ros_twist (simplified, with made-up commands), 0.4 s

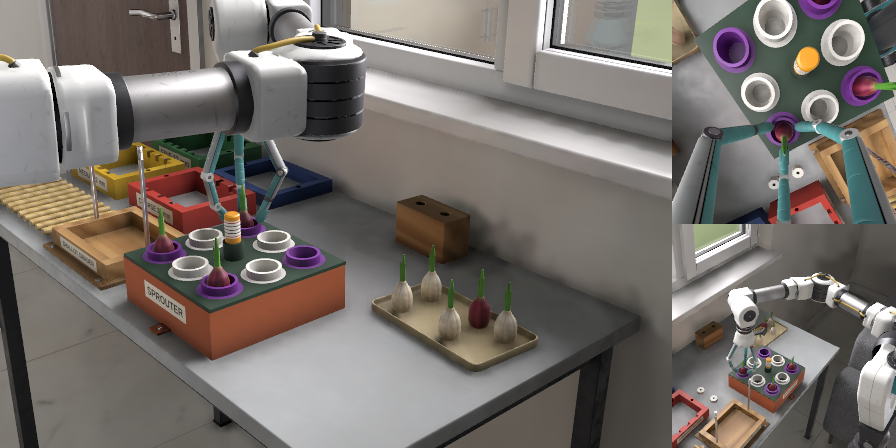R 560 62 103, 0 0 -100, -52 86 0, 39, tips 0 -26 200, 22 13 200, -23 13 200. Base. Camera -128 -1004 605, 59 72 -38, 78 -63 0

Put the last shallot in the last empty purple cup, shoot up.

twist: {linear: {x: 0.018, y: -0.043, z: 0.144}, angular: {x: 0.01, y: 0.00, z: 0.07}}
gripper: {position: 0.039}
thumb: {thumb_x: 0.000, thumb_y: 0.000, thumb_z: 0.000}
index: {index_x: 0.000, index_y: 0.000, index_z: 0.000}
middle: {middle_x: 0.000, middle_y: 0.000, middle_z: 0.000}
cmd_vel: {linear: {x: 0.000, y: 0.000}, angular: {z: 0.000}}
